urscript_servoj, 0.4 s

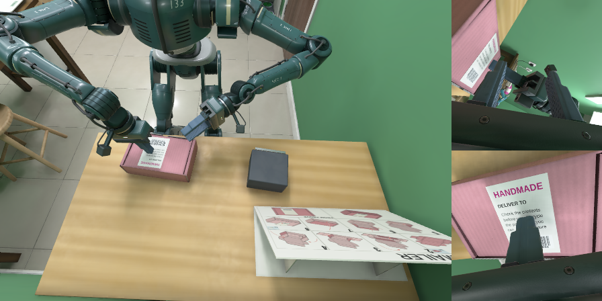R joints 104 23 -109 92 107 -64 71, 484 -25 90, 4 23 -97, -12 -97 -23, 0. L joints 54 68 -67 128 42 -13 133, 467 110 160, 62 -75 -22, 29 -4 96, 50. Torso joints 266. Base. Camera 793 225 670, -48 -1 -88, -3 100 1
servoj([1.8212, 0.3935, -1.9031, 1.5983, 1.8718, -1.1115, 1.2369]) # right
rq_move(255) # right
servoj([0.9356, 1.1878, -1.1774, 2.2359, 0.7393, -0.2349, 2.3152]) # left
rq_move(138) # left
set_torso([0.266])
set_base([0.000, 0.000, 0.0000])

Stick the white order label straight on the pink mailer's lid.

servoj([1.7980, 0.3872, -1.9411, 1.6106, 1.8510, -1.0611, 1.2481]) # right
servoj([0.9675, 1.1875, -1.1945, 2.2267, 0.7914, -0.2399, 2.2877]) # left
set_torso([0.265])
set_base([0.000, 0.000, -0.0001])
